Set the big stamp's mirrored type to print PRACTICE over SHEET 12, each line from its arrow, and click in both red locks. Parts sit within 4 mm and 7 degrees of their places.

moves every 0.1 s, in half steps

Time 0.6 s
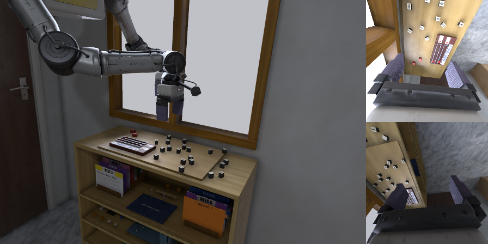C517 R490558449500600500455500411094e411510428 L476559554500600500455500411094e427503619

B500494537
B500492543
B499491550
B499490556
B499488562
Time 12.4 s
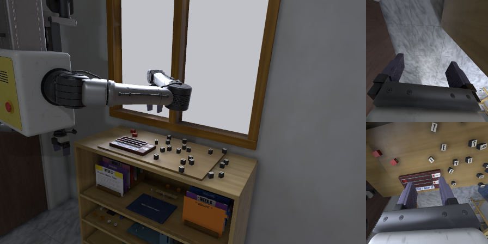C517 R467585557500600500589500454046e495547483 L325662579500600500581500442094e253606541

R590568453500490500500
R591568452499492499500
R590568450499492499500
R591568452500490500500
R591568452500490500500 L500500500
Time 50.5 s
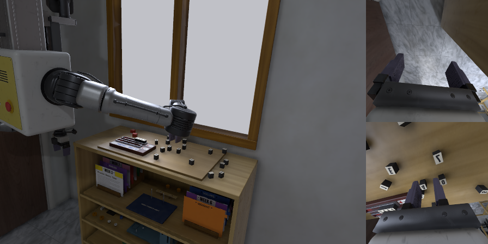C517 R497617539500600500575500434029e499564458 L325662579500600500581500442094e253606541

R617510482500606500500
R617508482501608499500
R617508482501608499500e501496504
R617510482500608500500
R616510484499606499500
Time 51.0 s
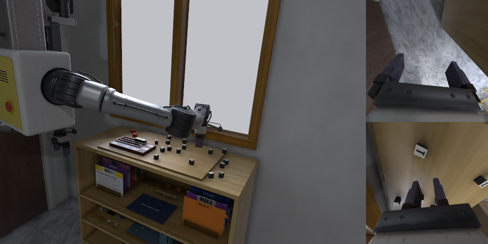C517 R528620534499600500487500401029e499565458 L325662579500600500581500442094e253606541

R604508484499598499500
R590506487500586497500
R559506493501554499500
R524506498501522499500
hold
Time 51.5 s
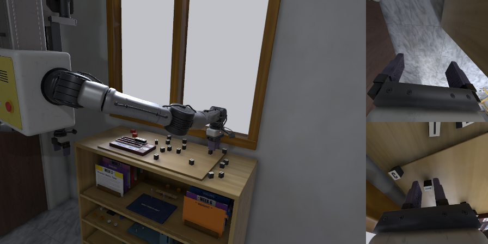C517 R544622531499600500439500421029e497565465 L325662579500600500581500442094e253606541

R497504503
R499502501
hold
hold
hold
R499516501500498500500
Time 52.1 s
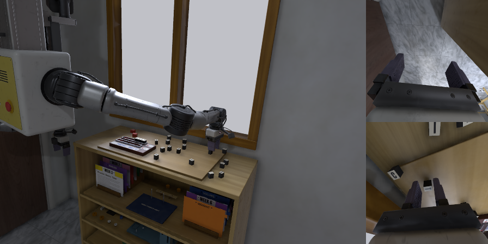C517 R544622531500600500439500421029e497565465 L325662579500600500581500442094e253606541

R499528501500496500500
R500526500
R500512500500500500471
hold
hold
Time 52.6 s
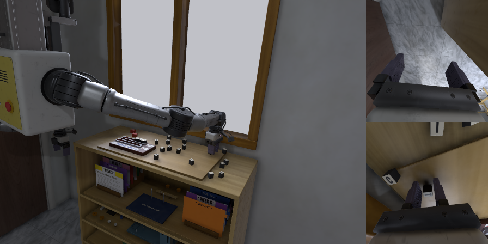C517 R544626531500600500440500420029e497567466 L325662579500600500581500442094e253606541

hold
R500500500
hold
R499498501500498500500
R489484503500488500500
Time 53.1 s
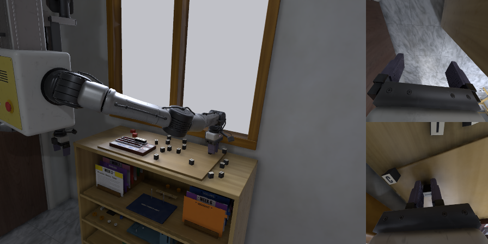C517 R544626532500600500441500419019e497567466 L325662579500600500581500442094e253606541

R473470505500476500500e509482476
R444468510500450500500
R415476513500426500500
R396484516500410500500
R387486519499404501500
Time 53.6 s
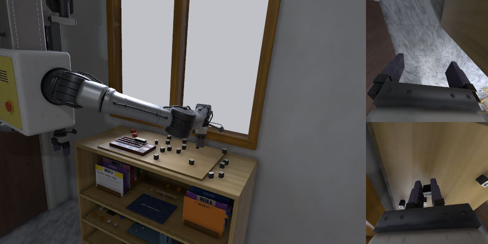C517 R524619535501600500496500400019e499565458 L324662579500600500581500442094e253606541

R387486522499402501500
R389488521499400501500e501494499
R387488519500400500500e502492507
R386486521500400500500
R386486521499402501500
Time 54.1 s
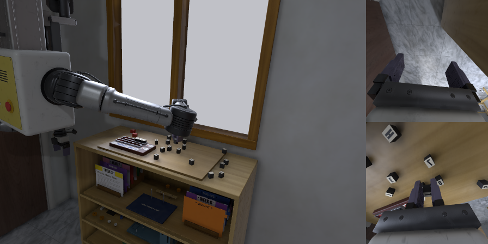C517 R498616540501600500570499428019e499564458 L325662579500600500581500442094e253606541

R387486522499402501500
R387488522499402501500
R389486521499402501500e492496543
R387486519500402500500e491494547
R387486519501400501500e486496555
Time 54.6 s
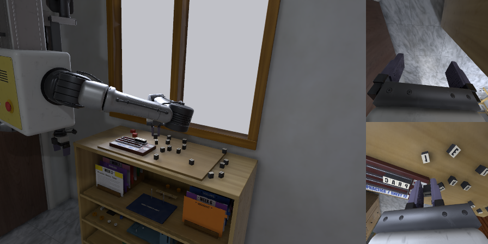C517 R468612545501600500599499510019e497564469 L325662579500600500581500442094e253606541

R389486521499402501500e481498563
R390486519499404501500e476498568
R396492519500408500500e474496567
R410498516500420500500e473500560
R437514511500444500500e478510540
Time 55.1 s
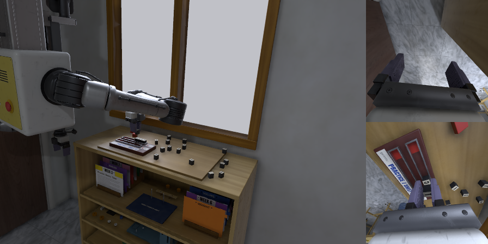C517 R439610550500600500554500584019e491563485 L324662579500600500581500442094e253606541

R466528506500470500500e485514522
R487536502500488500500
R497536500
R500524500
R500512500
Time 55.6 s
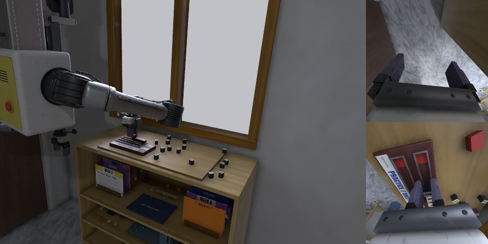C517 R436618551500600500546500589019e488567488 L324662579500600500581500442094e253606541

hold
hold
hold
R500502500
R500504500
R500506500500500503500
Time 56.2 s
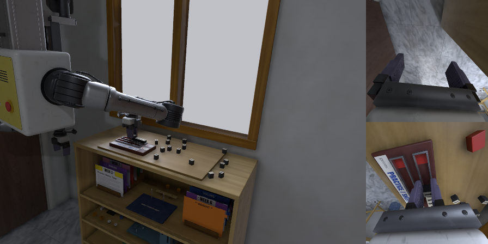C517 R436619551500600500547500588019e488568488 L324662579500600500581500442094e253606541

R500508500
R503510500500500500500
R504510499
R506510497
R508508497
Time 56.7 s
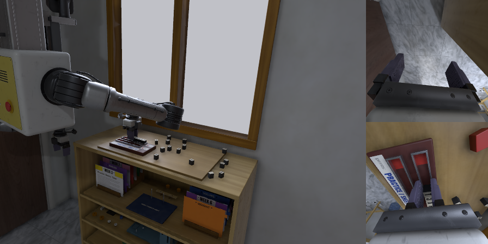C517 R437621550500600500547500588019e488569487 L324662579500600500581500442094e253606541

hold
hold
hold
R500500500
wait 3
R503500500500500500510
hold
hold
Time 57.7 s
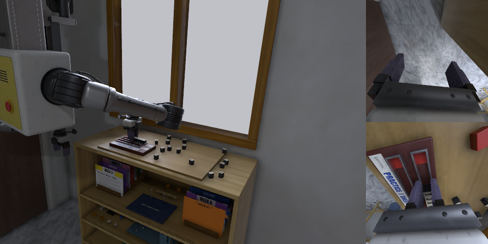C517 R437621550500600500547500588023e488569486 L324662579500600500581500442094e253606541

R500500500
R500496500
R501478499
R508462497500504500500
R534460491500516500500
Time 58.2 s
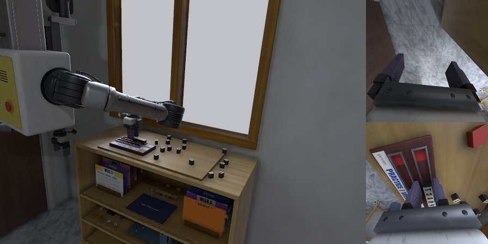C517 R438617550500600500547500588029e489567486 L324662579500600500581500442094e253606541

R565472482500528500500
R596490473500540500500
R615504467500550500500
R624512464500554500500
R624512464500554500500
